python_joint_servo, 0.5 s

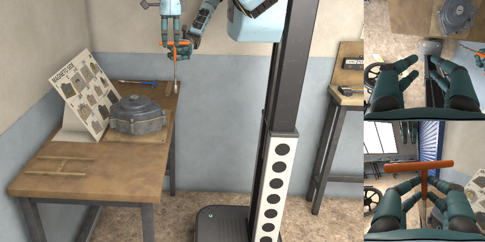R joints 57 76 -112 124 31 37 102, 321 -81 1153, 27 96 -1, 96 -27 -1, 7, tips 19 -11 130, 19 12 131, -19 12 131, -19 -12 131. L joints 141 47 -123 136 -62 72 -10, 318 141 1260, 0 0 -100, 9 -100 0, 23, tips 18 19 131, 19 -20 131, -19 -20 131, -19 20 131. Torso joints 924. Base. Camera 218 1164 1520, 5 -88 -47, -100 -6 0
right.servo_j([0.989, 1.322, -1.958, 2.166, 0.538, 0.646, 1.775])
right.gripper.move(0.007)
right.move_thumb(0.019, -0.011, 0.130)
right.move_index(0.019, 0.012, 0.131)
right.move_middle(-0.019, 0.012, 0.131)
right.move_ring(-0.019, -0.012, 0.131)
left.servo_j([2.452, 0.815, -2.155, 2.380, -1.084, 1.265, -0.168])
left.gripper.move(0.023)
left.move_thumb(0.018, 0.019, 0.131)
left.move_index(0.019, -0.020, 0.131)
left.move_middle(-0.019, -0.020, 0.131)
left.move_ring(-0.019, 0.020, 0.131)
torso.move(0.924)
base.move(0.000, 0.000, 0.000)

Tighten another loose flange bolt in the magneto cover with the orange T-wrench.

right.servo_j([0.984, 1.333, -1.961, 2.181, 0.537, 0.645, 1.762])
right.gripper.move(0.000)
right.move_thumb(0.019, 0.001, 0.125)
right.move_index(0.019, -0.010, 0.120)
right.move_middle(-0.019, -0.011, 0.119)
right.move_ring(-0.019, 0.010, 0.121)
left.servo_j([2.463, 0.822, -2.150, 2.398, -1.080, 1.266, -0.155])
left.move_thumb(0.018, 0.020, 0.131)
left.move_index(0.019, -0.019, 0.131)
base.move(0.062, -0.001, -0.001)
